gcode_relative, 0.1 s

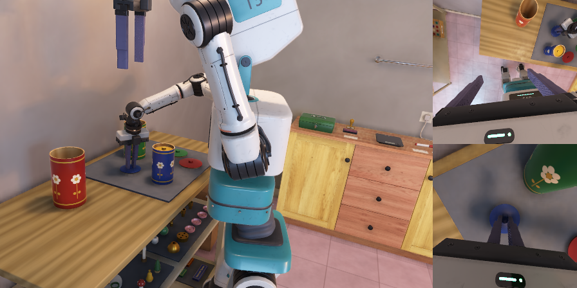R 505 -384 35, 9 -10 -99, -76 -65 0, 16. L 360 98 554, 0 0 -100, 0 -100 0, 128. Base. Camera 98 969 676, 3 -94 -35, -99 -6 9

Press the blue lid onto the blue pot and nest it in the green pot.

T1 G91 G1 X-1.0 Y0.0 Z10.0 A0.0 B0.0 C0.0 S0.3
